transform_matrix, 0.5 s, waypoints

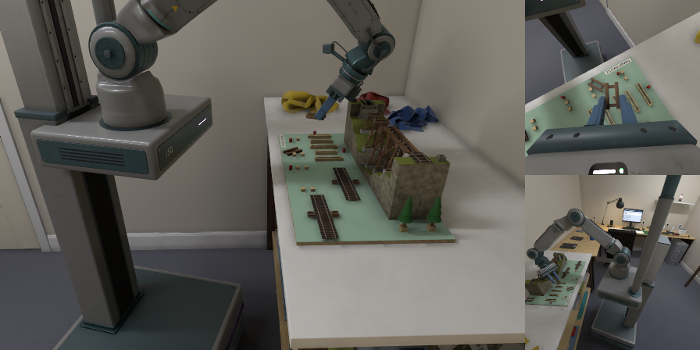R 482 226 118, -52 9 -85, 17 99 0, 25. Base. Camera 548 -745 440, -21 86 -47, 97 23 0
matrix: -0.838 0.172 -0.518 0.482 0.145 0.985 0.092 0.226 0.526 0.002 -0.850 0.118; gripper: 0.025
base: 0.000 0.000 0.000

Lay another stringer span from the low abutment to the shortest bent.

matrix: -0.507 0.802 -0.316 0.582 0.681 0.597 0.423 0.198 0.528 -0.001 -0.849 0.159; gripper: 0.019
